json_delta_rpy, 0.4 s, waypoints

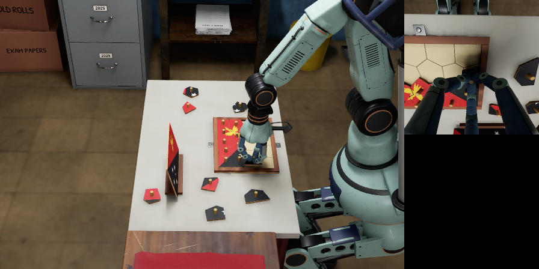R 318 47 37, 0 0 -100, 49 87 0, 4, tips 0 -11 146, 8 5 146, -9 5 146. Base. Camera 486 1253 1178, -1 -75 -66, -100 0 1

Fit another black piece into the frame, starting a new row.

{"arm": {"position": {"x": -0.5, "y": 1.3, "z": -3.0}, "rotation": {"roll": 0.0, "pitch": 0.0, "yaw": 1.5}, "grip": 0.00, "thumb": {"thumb_x": 0.0, "thumb_y": 11.8, "thumb_z": -6.4}, "index": {"index_x": -13.1, "index_y": -9.8, "index_z": -9.0}, "middle": {"middle_x": 14.1, "middle_y": -8.8, "middle_z": -9.0}}, "base": {"forward": -0.2, "left": 0.2, "turn_left": 0.0}}
